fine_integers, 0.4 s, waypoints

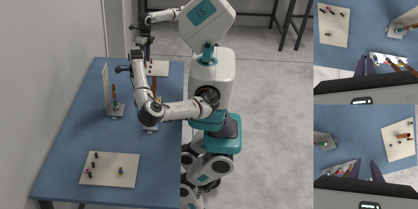R 426 -227 1042, 0 1 -100, -36 -93 -1, 35. L 378 190 1050, 1 1 -100, 41 -91 -1, 8. Base. Camera 78 1370 2008, 13 -77 -62, -98 -18 1
42589,-22700,104185,-30796,5744,91,3548,37806,18951,105005,-30625,-6563,-167,823,0,0,0

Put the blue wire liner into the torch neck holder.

46980,-34031,101419,-30484,7620,64,3548,32834,10797,105105,-30705,-6572,-25,534,20,0,-5
